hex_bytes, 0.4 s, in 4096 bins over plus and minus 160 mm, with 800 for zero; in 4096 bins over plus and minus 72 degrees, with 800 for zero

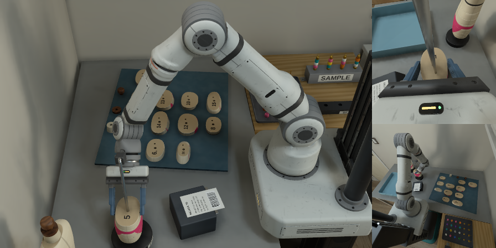R -162 1014 704, 0 68 -74, -100 0 -1, 69. Base. Camera 1153, 0 70 72, 100 0 0

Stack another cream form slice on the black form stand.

80780B7F98057FB8043E8800800800
